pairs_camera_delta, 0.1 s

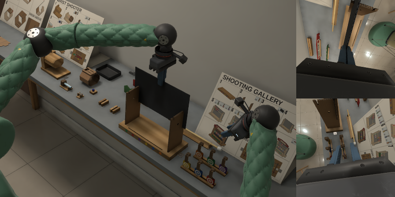R 295 121 1420, -41 27 87, 67 -55 49, 29. L 54 -67 1544, -5 81 59, -68 41 -61, 2. Base. Camera 1124, 4 -81 -58

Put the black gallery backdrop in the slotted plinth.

R: position x=+0 y=+0 z=+0 | L: position x=-2 y=+14 z=+9 rotation rx=+0.0 ry=+0.1 rz=-0.1 grip=-1 | base forward=+0 left=+0 turn_left=+0.0
